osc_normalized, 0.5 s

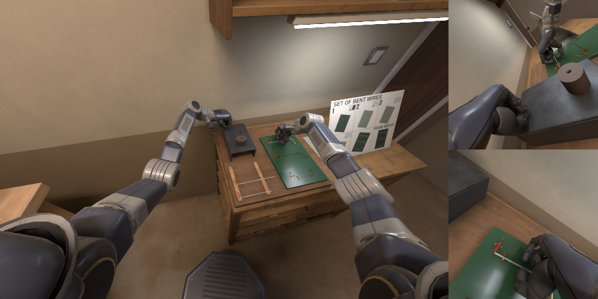R 710 -233 31, -7 6 -100, 97 26 -6, 6, tips 18 32 106, 20 62 108, 7 44 67, -10 42 58, -22 40 54. L 717 54 99, 18 -24 -95, -55 78 -30, 0, tips 15 -49 121, 22 -54 127, 4 -50 124, -12 -51 122, -27 -53 109. Base. Camera 108 8 623, 65 7 -75, 10 -99 0

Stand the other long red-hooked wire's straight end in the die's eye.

[-0.002, 0.005, 0.078, 0.000, 0.000, 0.000, 0.86, -0.006, 0.007, 0.000, -0.010, -0.001, 0.000, 0.000, -0.005, 0.026, 0.001, -0.003, 0.025, 0.006, -0.011, 0.030, 0.000, 0.000, 0.000, 0.000, 0.000, 0.000, 1.00, 0.000, 0.000, 0.000, 0.000, 0.000, 0.000, 0.000, 0.000, 0.000, 0.000, 0.000, 0.000, 0.000, 0.000, 0.000, 0.000, 0.000, 0.000]
